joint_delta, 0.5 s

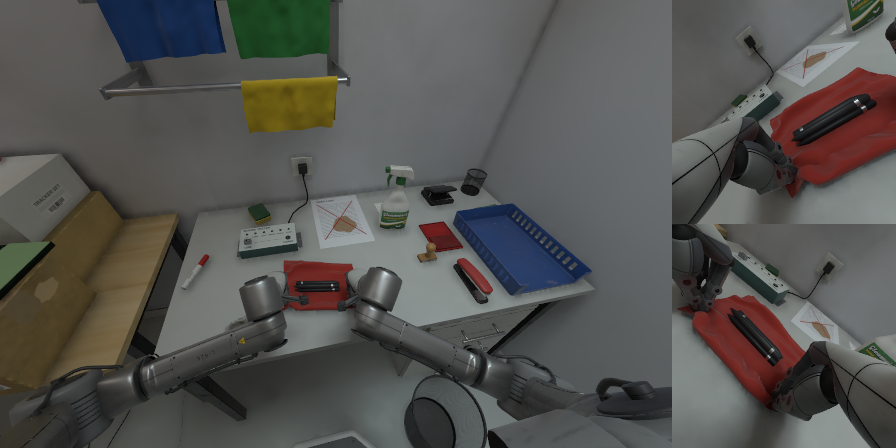R joints 12 29 -46 122 2 -85 53, 497 -145 747, -4 0 -100, 100 7 -4, 0, tips 17 43 135, 25 53 135, 8 49 135, -11 52 132. L joints 33 31 -68 114 5 -85 77, 537 61 747, -1 0 -100, -100 5 1, 0, tips 18 -47 134, 26 -54 136, 6 -50 135, -12 -52 132. Torso joints 708. Base. Head -11 43. Camera 134 -17 1412, 72 -15 -68, -20 -98 0

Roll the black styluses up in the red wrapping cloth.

R484512496527487501496500t504533484i495482492m498492495r500500500 L495502496525495484497500t503470485i494519491m499507496r500499500
